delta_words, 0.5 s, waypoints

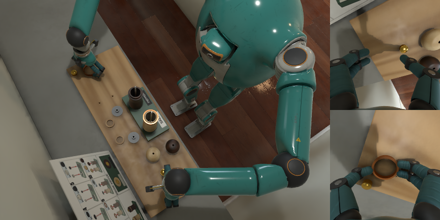R -235 994 534, -1 100 0, 89 1 -46, 49, tips 0 -34 133, 12 32 133, -12 32 133. L 95 935 52, -1 100 0, -13 0 99, 66, tips 0 42 142, 12 -41 142, -12 -41 143. Base. Camera 1010, 8 94 34, 100 -9 0

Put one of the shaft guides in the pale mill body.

R right 1 up 12 close 15t500505499i500497500m500497500 L left 17 up 8 away 6 close 16t500492492i500512488m500512488 B500500500
